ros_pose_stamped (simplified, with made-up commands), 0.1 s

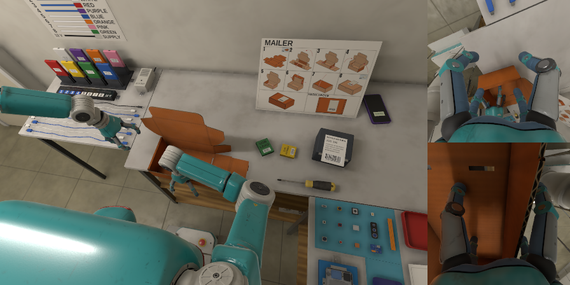R 363 -40 771, 3 -1 -100, -68 74 -3, 126, tips 0 -72 123, 73 0 123, 0 73 123, -73 0 123. L 457 208 899, 10 -20 -97, 90 43 1, 88, tips 0 51 123, 50 0 123, 0 -51 123, -51 0 123. Base. Camera 93 -316 1653, 44 20 -87, 20 -97 -13
right_pose: {position: {x: 0.3630, y: -0.0399, z: 0.7706}, orientation: {x: -0.363, y: 0.932, z: -0.009, w: 0.013}}
right_gripper: {position: 0.1261}
right_thumb: {thumb_x: 0.0000, thumb_y: -0.0724, thumb_z: 0.1235}
right_index: {index_x: 0.0731, index_y: 0.0000, index_z: 0.1230}
right_middle: {middle_x: 0.0000, middle_y: 0.0726, middle_z: 0.1228}
right_ring: {ring_x: -0.0733, ring_y: 0.0000, ring_z: 0.1228}
left_pose: {position: {x: 0.4565, y: 0.2079, z: 0.8994}, orientation: {x: 0.530, y: 0.841, z: -0.058, w: 0.096}}
left_gripper: {position: 0.0880}
left_thumb: {thumb_x: 0.0000, thumb_y: 0.0508, thumb_z: 0.1233}
left_index: {index_x: 0.0504, index_y: 0.0000, index_z: 0.1234}
left_middle: {middle_x: 0.0000, middle_y: -0.0506, middle_z: 0.1228}
left_ring: {ring_x: -0.0508, ring_y: 0.0000, ring_z: 0.1232}
base: {forward: 0.0000, left: 0.0000, turn_left: 0.000}

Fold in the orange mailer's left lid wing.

right_pose: {position: {x: 0.3624, y: -0.0443, z: 0.7576}, orientation: {x: -0.363, y: 0.932, z: 0.004, w: -0.008}}
right_thumb: {thumb_x: 0.0000, thumb_y: -0.0685, thumb_z: 0.1249}
right_index: {index_x: 0.0728, index_y: 0.0000, index_z: 0.1225}
right_middle: {middle_x: 0.0000, middle_y: 0.0727, middle_z: 0.1227}
right_ring: {ring_x: -0.0674, ring_y: 0.0000, ring_z: 0.1249}
left_pose: {position: {x: 0.4664, y: 0.2161, z: 0.8946}, orientation: {x: 0.594, y: 0.799, z: -0.054, w: 0.076}}
left_gripper: {position: 0.0884}
left_thumb: {thumb_x: 0.0000, thumb_y: 0.0509, thumb_z: 0.1233}
left_index: {index_x: 0.0503, index_y: 0.0000, index_z: 0.1233}
left_middle: {middle_x: 0.0000, middle_y: -0.0503, middle_z: 0.1228}
left_ring: {ring_x: -0.0505, ring_y: 0.0000, ring_z: 0.1233}
base: {forward: 0.0001, left: 0.0000, turn_left: 0.000}
